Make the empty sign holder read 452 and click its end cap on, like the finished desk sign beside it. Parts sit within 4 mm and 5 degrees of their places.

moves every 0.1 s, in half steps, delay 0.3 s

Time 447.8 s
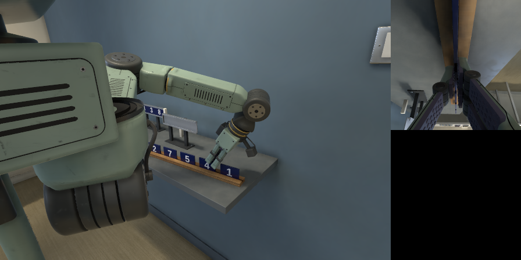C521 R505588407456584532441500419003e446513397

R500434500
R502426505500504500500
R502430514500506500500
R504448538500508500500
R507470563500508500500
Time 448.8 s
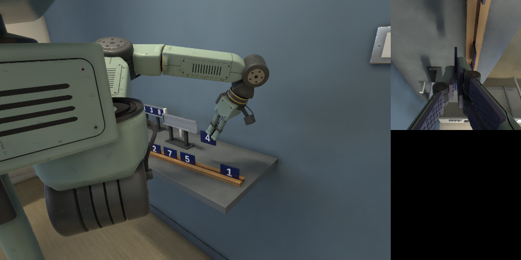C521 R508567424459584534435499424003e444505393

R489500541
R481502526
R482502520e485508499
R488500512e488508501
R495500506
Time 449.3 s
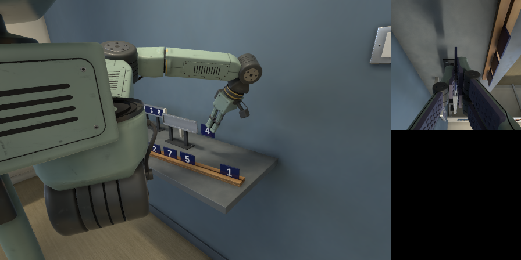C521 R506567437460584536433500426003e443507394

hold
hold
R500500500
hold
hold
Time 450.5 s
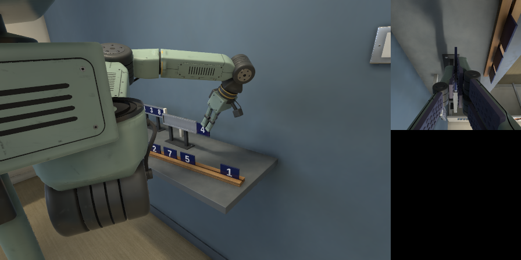C521 R502567441459584536433499426003e441508394

R481500517
R489500510
hold
hold
hold
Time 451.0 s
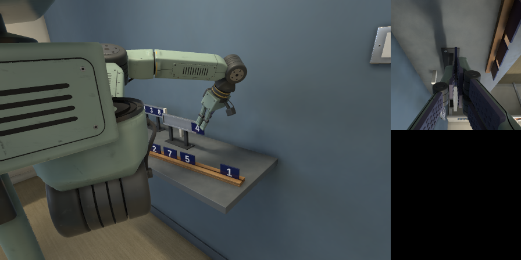C521 R497567445460584536432499426003e437508393

R500498500500500500510
hold
R500500500
hold
hold
hold
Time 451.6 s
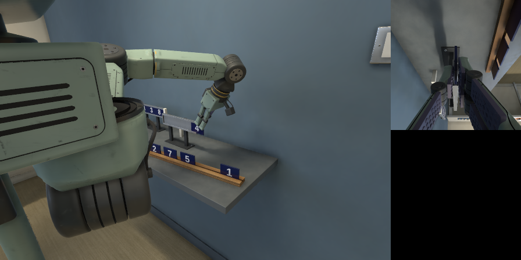C521 R497567445459584536432499426014e437508393

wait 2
R504488497500500500514
R508474493
R513458486
R514450480500498500500
R511464468500496500500
R505490458502494501500
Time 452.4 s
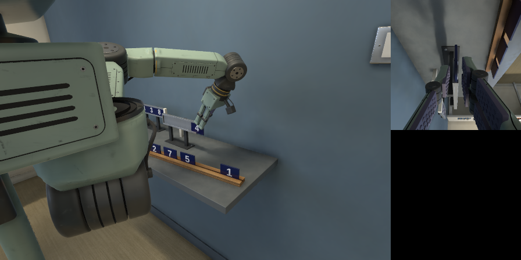C521 R499564444460584537432499426023e438506392

R491524449499494502500
R477546447500492500500
R468564442500490500500
R467568440500488500500
R469566439500490500500
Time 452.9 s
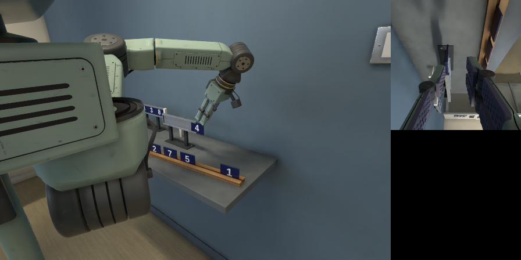C521 R498562433458583535436500423030e437504391

R477552447500494500500
R485538457
R491526472
R495512487
hold
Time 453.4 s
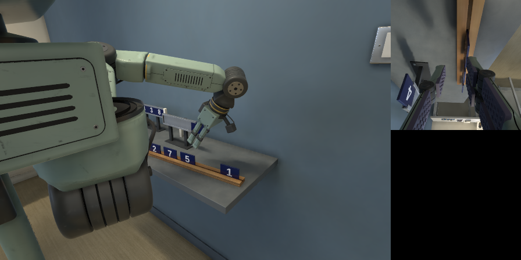C521 R492576420455583533441501419030e431508391

hold
hold
R498508504
R495518506498500499490e496518505
R489530508
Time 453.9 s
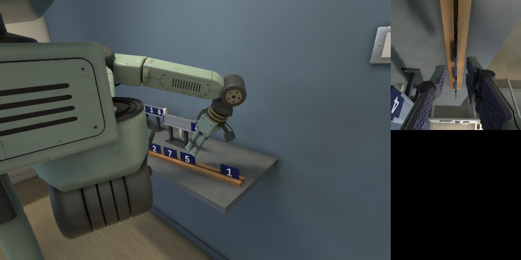C521 R491579417455583533441500419030e430508391

R487536509498498499500
R489534508
R495526506
R496514503
hold
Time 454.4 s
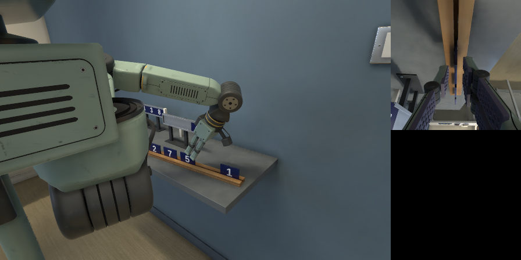C521 R489586419455584531442500419020e429513392

R500500500
R500500500500500500480
hold
hold
hold
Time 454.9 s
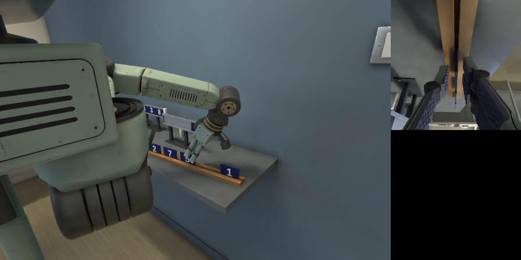C521 R488587419455584531442500419019e428514392

hold
hold
hold
hold
hold
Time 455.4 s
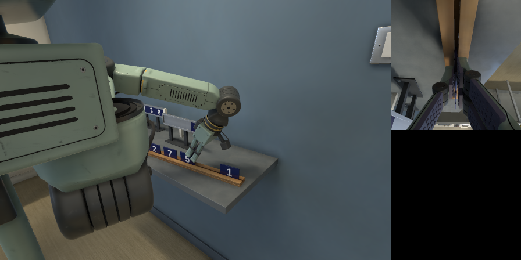C521 R488587419455584531442500419003e428514392

hold
R500486500
R500470500
R504446500500502500500
R510432503
R535426510500506500500
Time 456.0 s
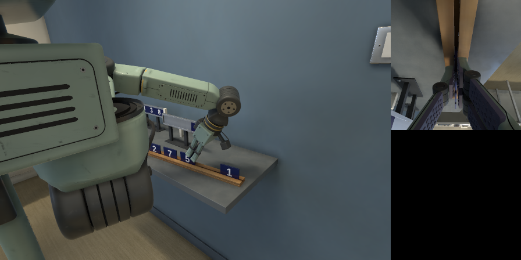C521 R488584419456584532442500419003e428512391

R560436518499510502500
R584458525499512502500
R592480526500512500500
R589488527501510498500
R571492527503508499500
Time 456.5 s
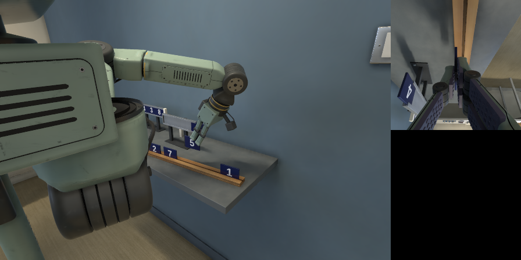C521 R497570422457584533438499422003e437505392

R540496528
R509500528
R489500528
R483500521
R487500514
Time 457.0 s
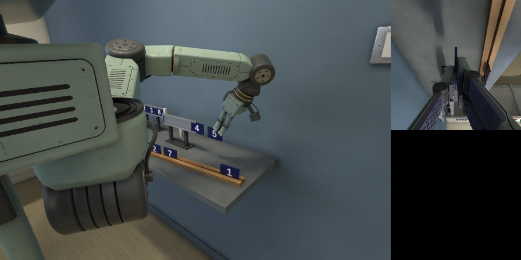C521 R514567430459584536433499426003e450506395

R492500507
hold
hold
hold
R493500505
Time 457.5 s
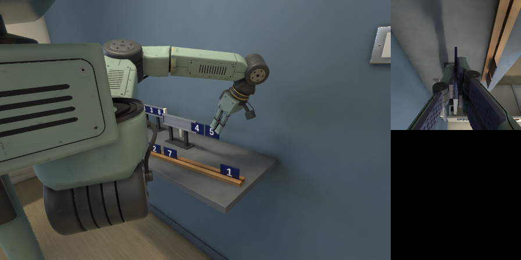C521 R511567433459584536433500426003e448506394

R485500513
R477500520e480508499
R473500525
R472500526
R474500523
R477500520
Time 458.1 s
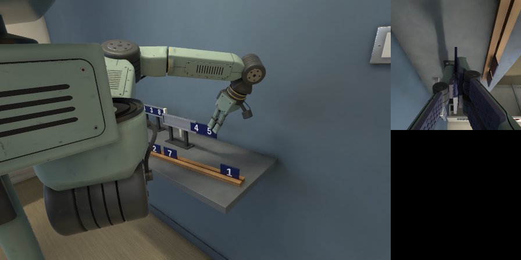C521 R507567437459584536433500426003e444507394

R481500517500502500500
R482500518
R477500520
R477500520
R481500517
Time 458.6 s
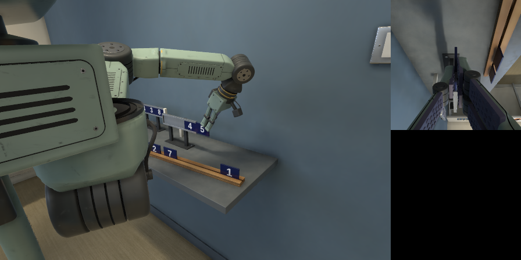C521 R502567441460584537432499426003e440507393

R489500510
R496500505
hold
hold
R500500500500500500510
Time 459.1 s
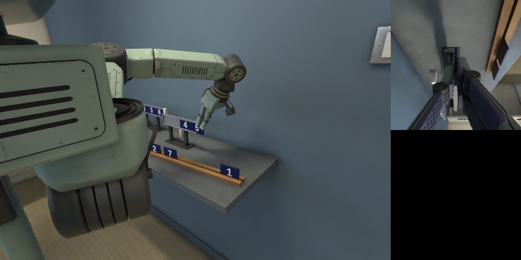C521 R497567445460584537432500426003e437508393

hold
hold
hold
hold
hold
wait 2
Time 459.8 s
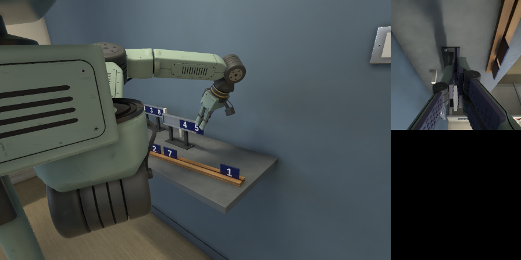C521 R497567445460584537432499426012e437508393

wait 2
R504486495500500500514
R506470492
R502454483
R486454473500498500500
R456472468499496502500
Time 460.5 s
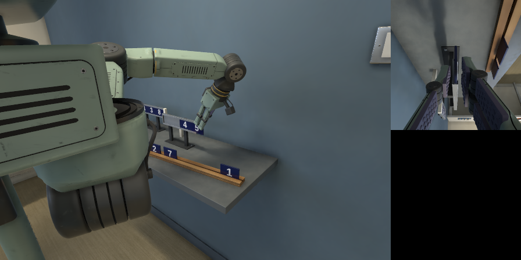C521 R498563444460584537432500426024e438506392

R426500469499494502500e434506480
R410530488502490501500e424526483
R404552507502490501500e428532483
R404562520501490503500e436530480
R408560520501490503500
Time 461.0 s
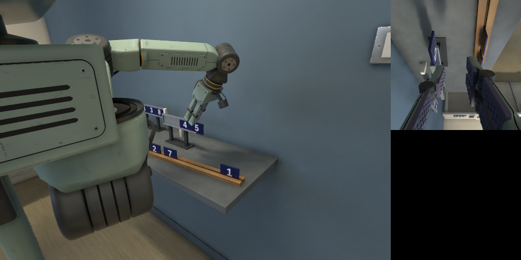C521 R486561438458583536435500424030e426505387

R411556515501492503500
R419550508500494500500
R437538501
R459524498
R480510499
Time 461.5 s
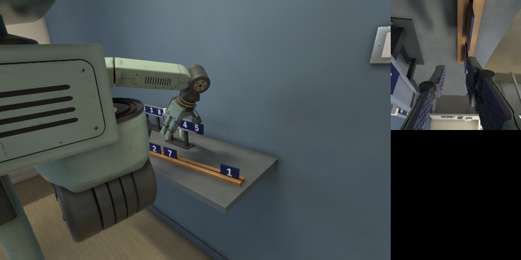C521 R460576442454583533441500419030e411511381

hold
R500500500
hold
R500502500
R496510503
R493520505500500500490
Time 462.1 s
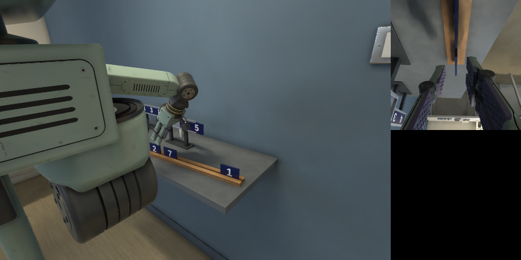C521 R457579442454583533441500419030e407513379

R488530507
R487536509502502501500
R489534508
R493528505
R496514503
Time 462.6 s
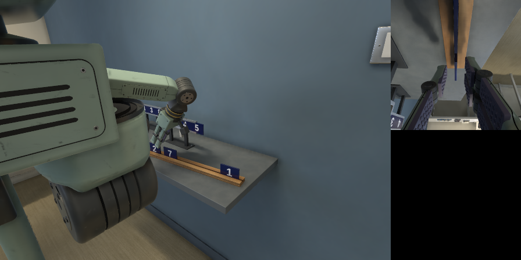C521 R454585444454582533441500419020e406515379

hold
R500500500
R500500500500500500480
hold
hold
hold
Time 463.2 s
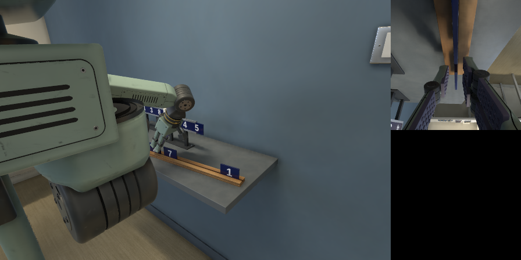C521 R454588444454582534441500419020e405517380

hold
hold
hold
hold
hold
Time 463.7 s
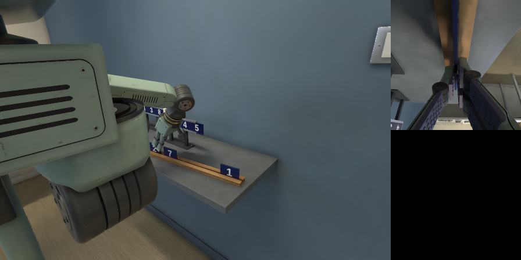C521 R454588444454582534441500419003e405517380

hold
R500486500
R500470500
R504446497
R511430496e507474495
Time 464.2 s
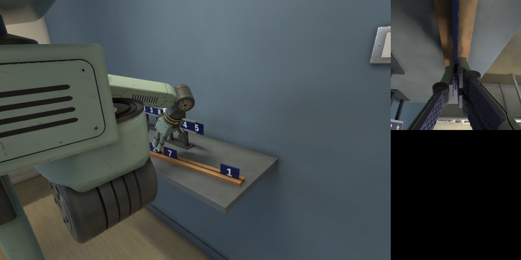C521 R454587444454582534441500419003e405517379

R536430490500502500500e519472502
R561442483500504500500
R585464474499504502500
R599480470499506502500
R604494468500506500500
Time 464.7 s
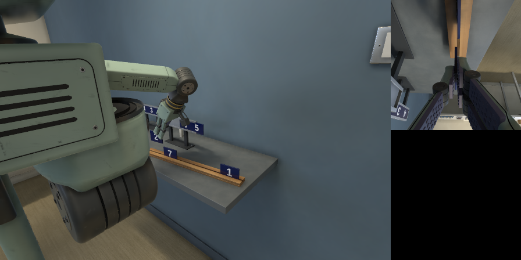C521 R462571442455582535439500421003e409510379

R604496468500506500500
R607496467498506499500
R603496470498506499500
R604496468501506498500
R601496469501506498500e582506528
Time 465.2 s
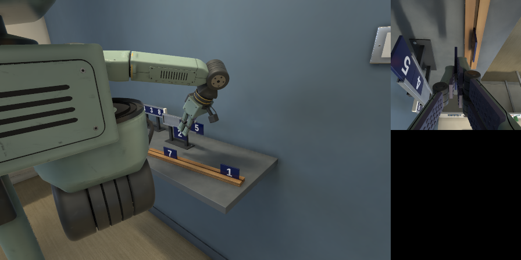C521 R486569434456582536436499423003e427507389

R591496473e576508523
R572498484500502500500
R548498501500502500500
R524498520
R500498529
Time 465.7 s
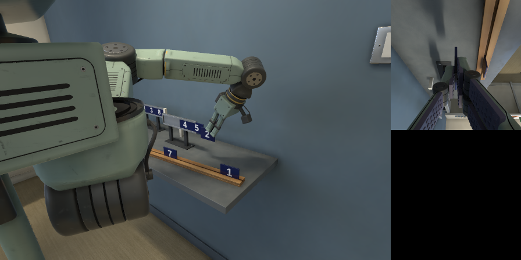C521 R512568427458582538433500426003e447508395

R485500526
R483500516
R489500510
hold
hold
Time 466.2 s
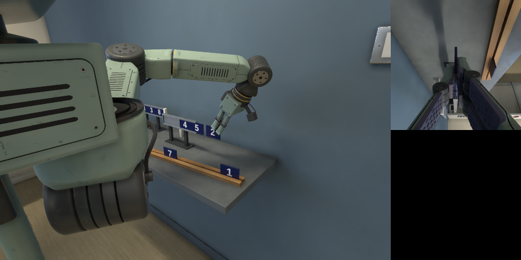C521 R511567433458582538432500426003e448508395

hold
R492500507
R481500516
R472500526
R468500529
R471500528
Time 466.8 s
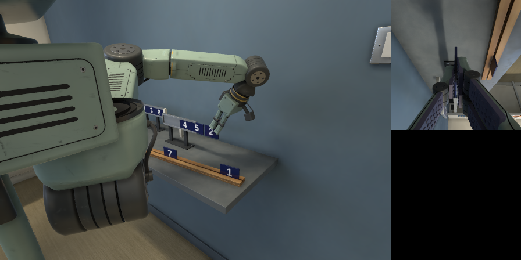C521 R509567435458582538432500426003e446508395

R475500524
R476500522
R474500523
R473500525
R476500522
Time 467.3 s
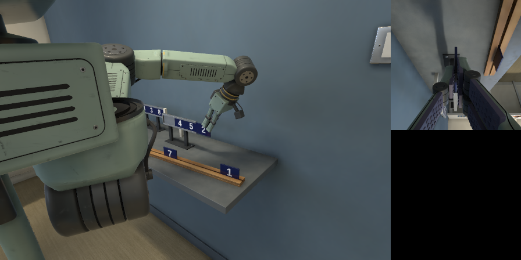C521 R503568441458582538432500426003e441508394

R485500513
hold
hold
hold
R500500500499500502510
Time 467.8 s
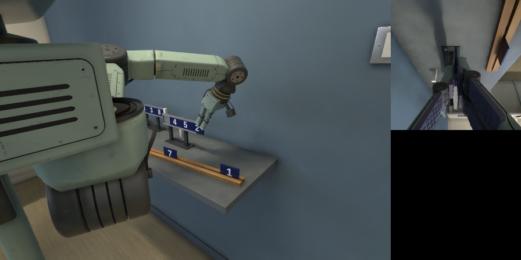C521 R497567445458582538432500426003e438508393

hold
hold
hold
hold
hold
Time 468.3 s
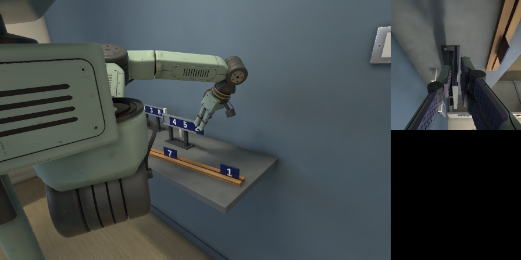C521 R497568445458582538432499426016e438508393

R507486495501500498514
R513472491
R519458493
R521454508
R516464541
R507484574500498500500
R493504599
